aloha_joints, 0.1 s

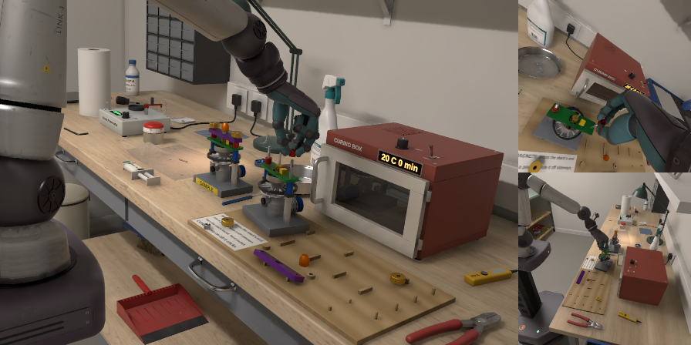R joints -34 14 -27 103 -16 30 37, 565 56 183, 1 1 -100, 96 -28 1, 5, tips 15 36 124, 24 56 125, 6 57 125, -10 43 55, -22 42 51. Torso joints 666. Base. Camera -97 -702 456, 58 75 -31, 80 -59 7
[-0.585, 0.250, -0.474, 1.798, -0.282, 0.529, 0.648, 0.06, 0.015, 0.036, 0.124, 0.024, 0.056, 0.125, 0.006, 0.057, 0.125, -0.010, 0.043, 0.055, -0.022, 0.042, 0.051, 0.666, 0.000, 0.000, 0.000]

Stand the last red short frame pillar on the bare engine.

[-0.587, 0.250, -0.476, 1.805, -0.283, 0.518, 0.654, 0.00, 0.015, 0.043, 0.122, 0.023, 0.053, 0.124, 0.006, 0.053, 0.124, -0.010, 0.043, 0.055, -0.022, 0.042, 0.051, 0.666, 0.000, 0.000, 0.000]
